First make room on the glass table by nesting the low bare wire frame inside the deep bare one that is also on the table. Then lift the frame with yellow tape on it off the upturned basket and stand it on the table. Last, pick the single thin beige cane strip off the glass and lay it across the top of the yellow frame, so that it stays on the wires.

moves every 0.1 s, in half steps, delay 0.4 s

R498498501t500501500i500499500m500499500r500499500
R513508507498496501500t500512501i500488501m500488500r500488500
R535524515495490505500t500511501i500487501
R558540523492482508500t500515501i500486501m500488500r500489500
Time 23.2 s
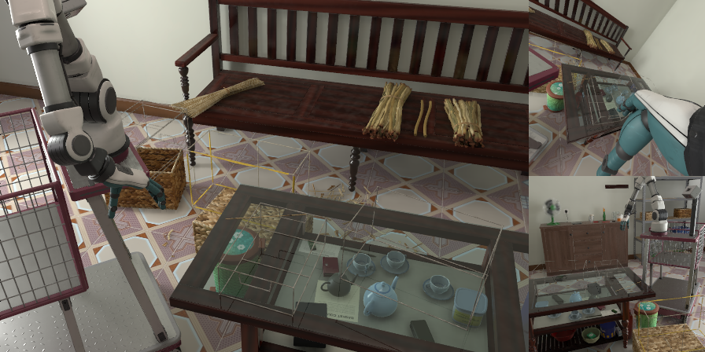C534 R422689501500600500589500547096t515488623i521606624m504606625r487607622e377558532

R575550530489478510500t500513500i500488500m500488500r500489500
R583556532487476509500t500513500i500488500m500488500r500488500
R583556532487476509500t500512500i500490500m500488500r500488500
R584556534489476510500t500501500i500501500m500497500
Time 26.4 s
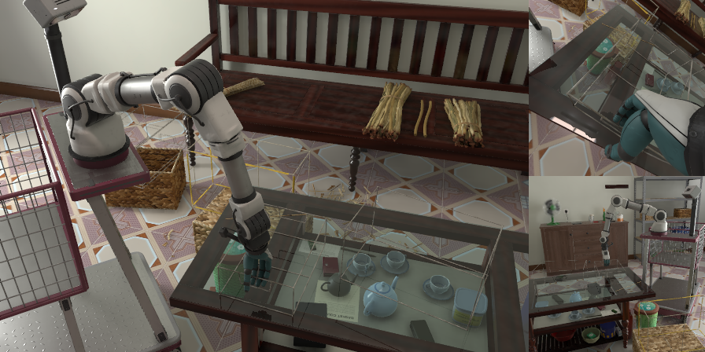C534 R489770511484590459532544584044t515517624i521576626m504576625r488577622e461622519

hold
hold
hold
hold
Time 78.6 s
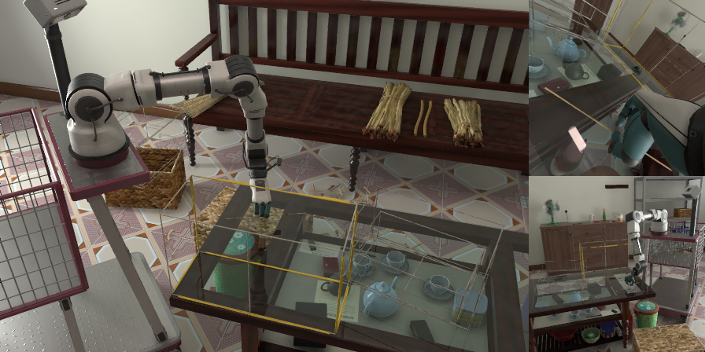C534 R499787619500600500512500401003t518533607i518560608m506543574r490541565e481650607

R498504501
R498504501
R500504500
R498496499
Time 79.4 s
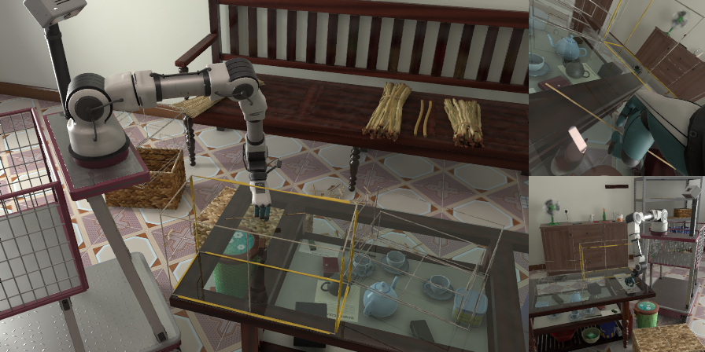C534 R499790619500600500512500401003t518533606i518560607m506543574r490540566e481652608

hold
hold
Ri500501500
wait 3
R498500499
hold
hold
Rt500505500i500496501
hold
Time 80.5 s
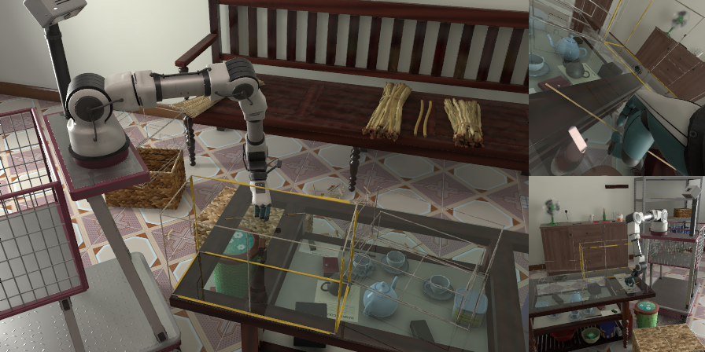C534 R499790619500600500512500401004t518533607i518561607m506543574r490540566e481652608

R499500502i500496501
R499500502i501495500
Ri501495500
Rt500501500
R498498501t500502500i500496501
Rt500503500
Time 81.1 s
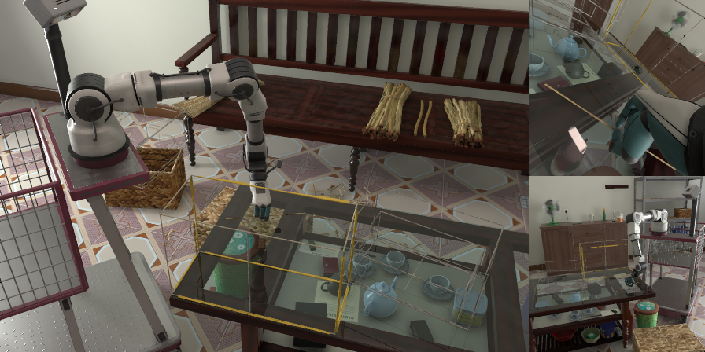C534 R499790619500600500511500401000t518538606i518557608m506543574r490540566e481652608

R498500501t500500499i499500500
Rt500503497i500498498m500500498r500500499
Rt501504497m500500497r500500497
Ri501497499
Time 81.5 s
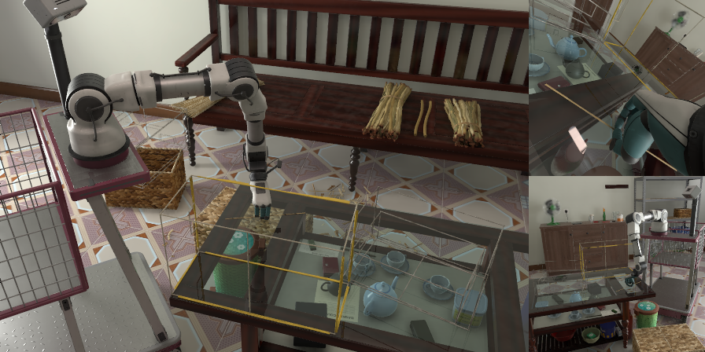C534 R499789619500600500512500401000t518538607i519552608m506543574r490540566e481652608

R498498499m500500497r500500497
Rm500500497r500500497
Rm500500497
R498496499m500500497r500500497
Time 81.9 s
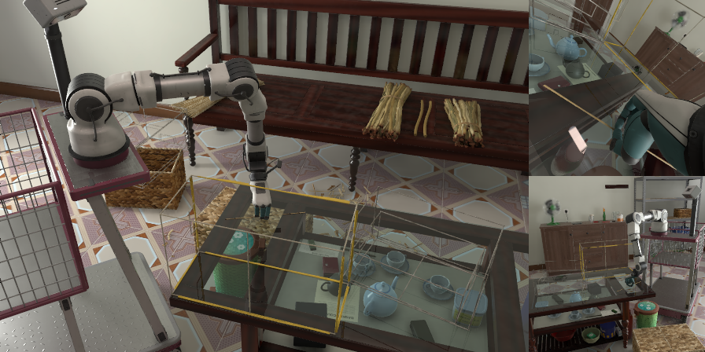C534 R499790619500600500512500401000t517538606i519552607m507543572r490540564e481652608

R498490501
R499484502m500500497r500501498
R499480502
R498480499
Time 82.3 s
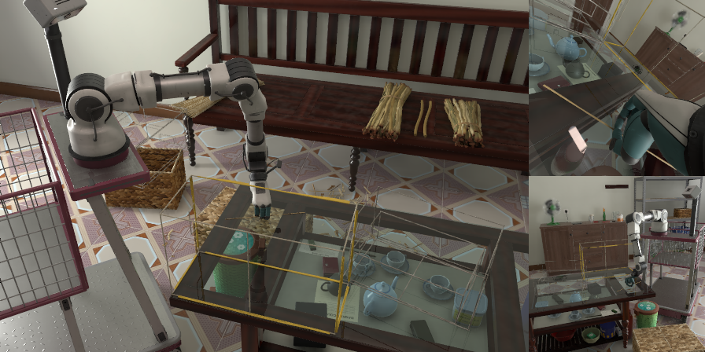C534 R499790619500600500512500401000t518538606i520552607m507543569r490540561e481652608

R498476499m500501498r500501499
R500470500
R498454499502500501500
R499432498502498501500
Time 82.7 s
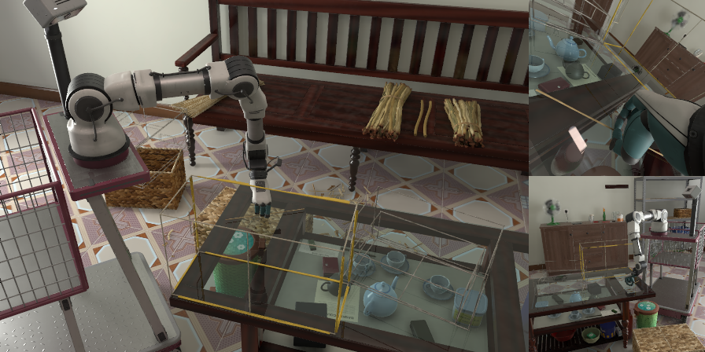C534 R499787619500600500512500401000t518538606i520552608m507543566r490541558e481649607

R503410490498496499500
R503400482494492500500
R505394472490488499500
R504394468486486498500
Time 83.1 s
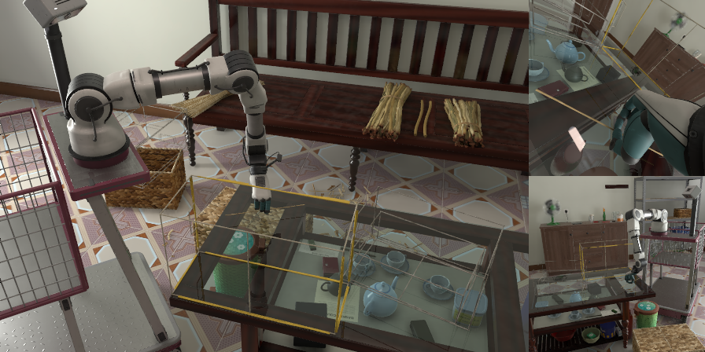C534 R499779618500600501512501401000t518538606i520552608m507544564r490542557e481640605

R505394464486484496500e476414481
R506398462488484497500
R509400457492480498500
R510398455492478498500
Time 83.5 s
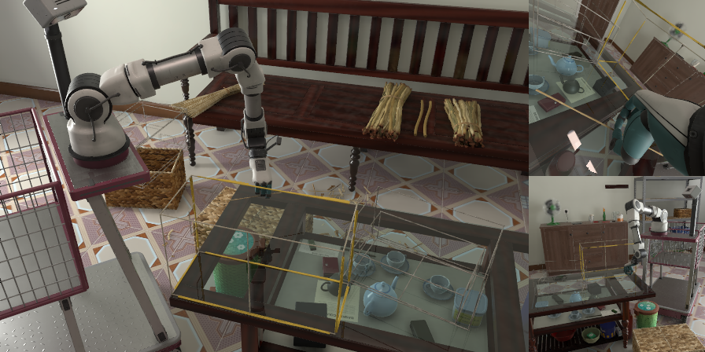C534 R500759614501600496519496402000t518538606i520552608m507544564r490542557e477620603

R508400453494476498500
R508404454494476498500
R509402451495476497500
R509402451497476497500e440418453
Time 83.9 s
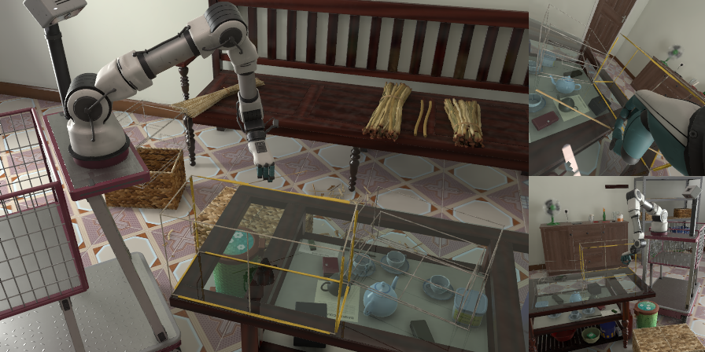C534 R502740606503599490530490405000t518538606i520552608m507544564r490542557e472606598

R505406439498474499500e434420445
R502420430498472501500e432428443
R496436414501470502500
R488460404505470505500
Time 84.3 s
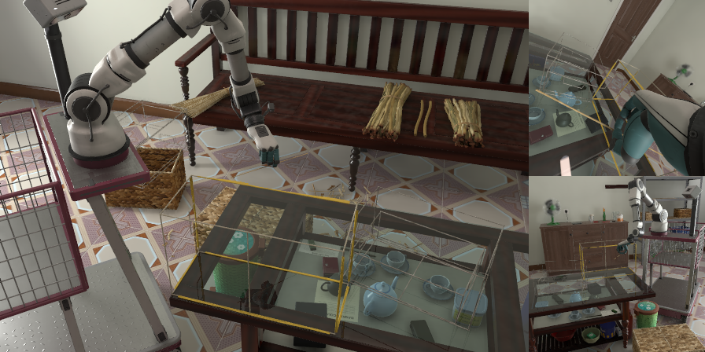C534 R505720596507599487546485412000t518538606i520552608m507544564r490542557e461587591

R483476392506472508500
R481486392508472510500
R480490394508472510500
R479492389508472510500e456484424
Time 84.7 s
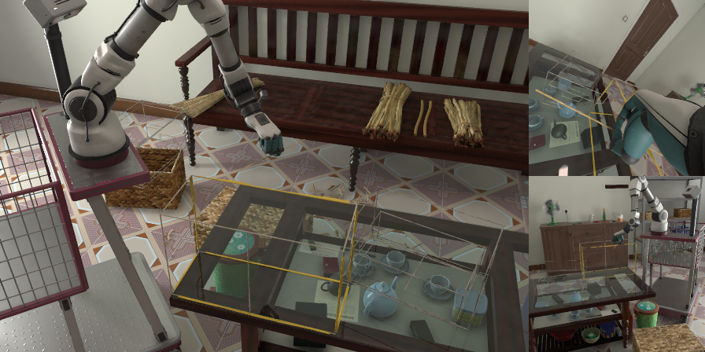C534 R506703581509599488563485424000t518538606i520552608m507544564r490542557e447572579

R479492389508472510500
R480494394508472508500
R480502402507474506500
R483514413505478503500
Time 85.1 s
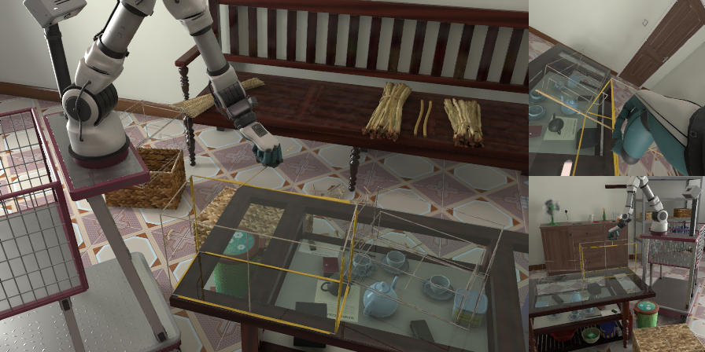C534 R501700556503600495580495440000t518538606i520552608m507544564r490542557e433564561

R488530443501486498500
R493540473498494493500e505540419
R497528495498498493500t501504499i500496498e506532446
R498508499e504512478
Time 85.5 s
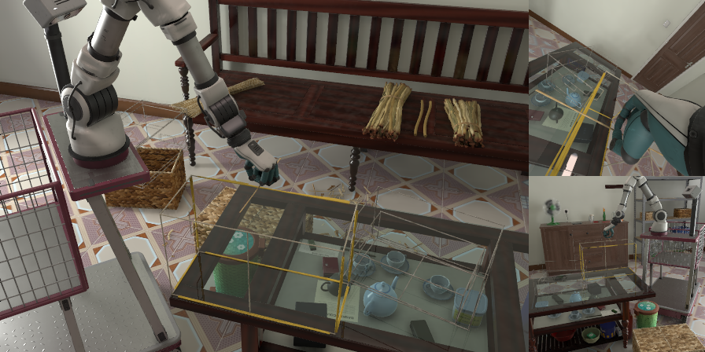C534 R498700536497600500589503455000t518538606i520552608m507544564r490542557e427564548

Re501504496
R498496501
R498498501501500498500t500506497
R500512500505500497500
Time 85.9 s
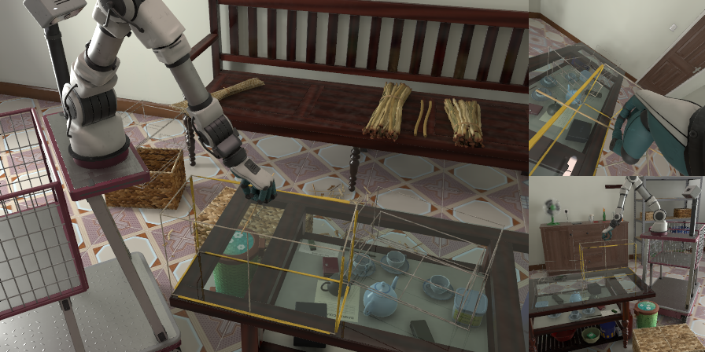C534 R497707528500600500592500462000t518538607i519552607m507544564r490542557e427570533

R501526498507500498500
R499526498505500497500t500505497
R498516499502500499500
R498506501
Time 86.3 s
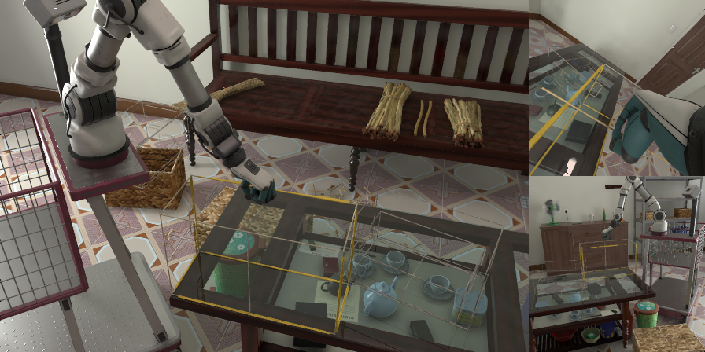C534 R497708528501600500592500461000t518539607i519550607m507544564r490542557e427572530

hold
hold
Rt500504497
Rt500501499i500499500
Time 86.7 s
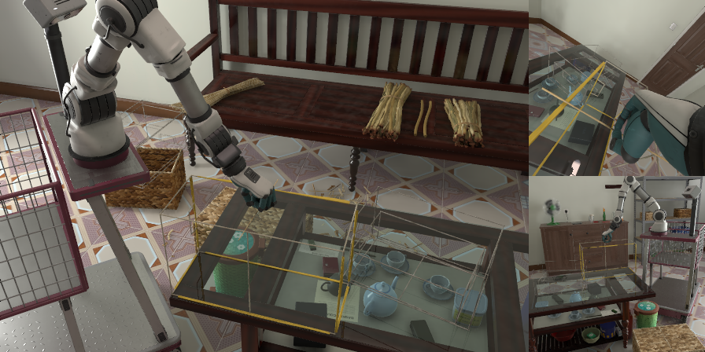C534 R497713528502600503592500461000t518539607i519551607m507544564r490542557e428575526

Rt500499500i500501500
Rt500497500i499503500
Rt500489499i498513500m500499503r500499503
Rt500491499i498512501m500498504r500499505
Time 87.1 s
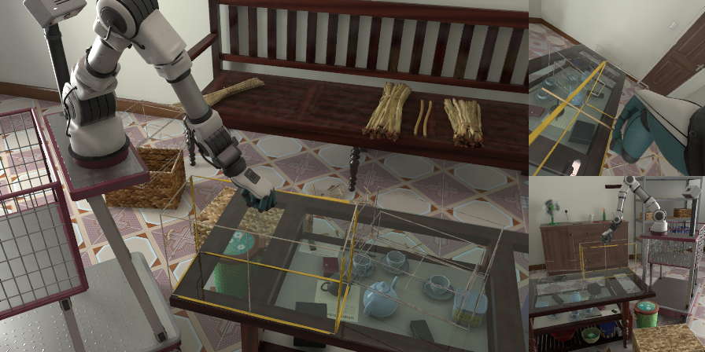C534 R497713528501600504592500461000t518539607i519551607m507544564r490542557e428576526

Ri499510501m500499507r500499506
Rm500500506r500499505
Rm500501506r500499504
hold
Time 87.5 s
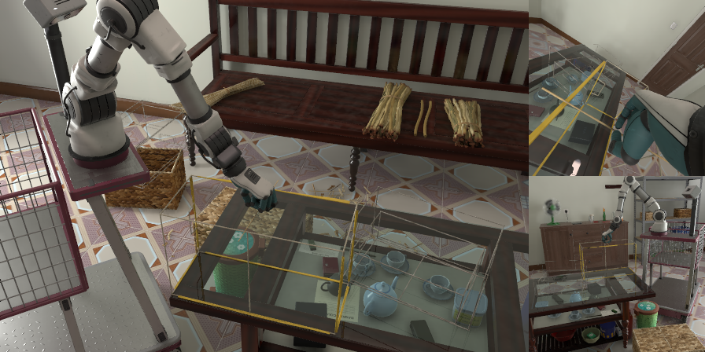C534 R497713528501600504592500461003t518533607i518558607m507544565r490541559e428576525

hold
Rt500501500
hold
R498490499t499492500i499509500
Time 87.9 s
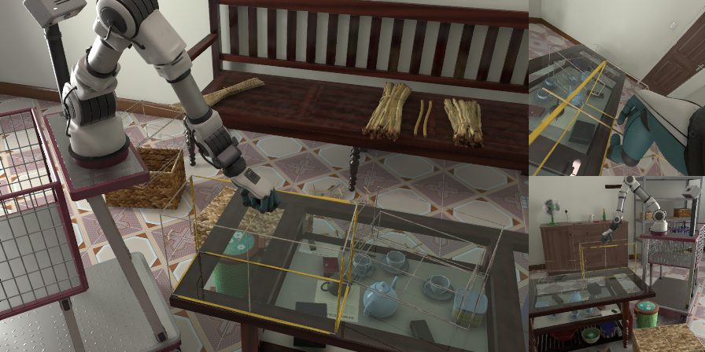C534 R497713528501600504592500461010t518529606i518565608m507543574r490540566e428576525

R498468499t497488501i498512500
R498442499
R498420501t499494500
R498406501
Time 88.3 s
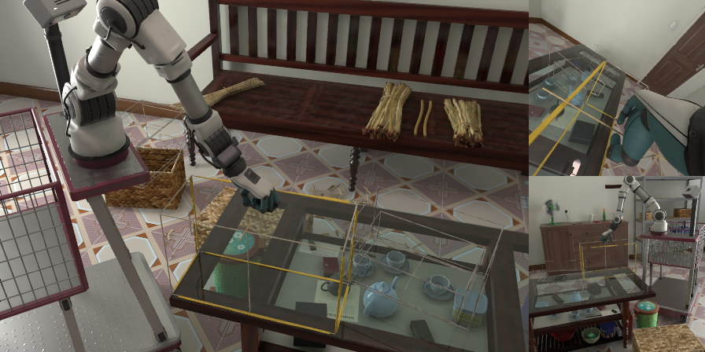C534 R497713528501600504592500461012t518528607i518566608m507544574r490540566e428575526

R498400501
R498404499
R498422499
R498440501
